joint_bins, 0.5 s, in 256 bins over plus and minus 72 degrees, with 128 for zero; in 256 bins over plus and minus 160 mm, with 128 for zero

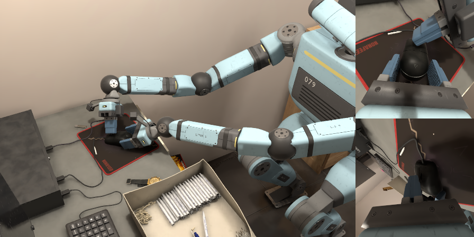R joints 62 15 -8 46 57 -88 -133, 859 -310 54, 31 65 -69, -58 -44 -68, 0. L joints 80 -20 -97 31 55 -23 -143, 810 -271 30, 69 -54 -48, -62 -79 0, 65. Torso joints 80. Camera 1114 669 1009, -36 -65 -67, -88 47 2

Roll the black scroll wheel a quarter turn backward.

129 132 129 136 130 120 133 0 128 128 128 128 128 128 128 254 128
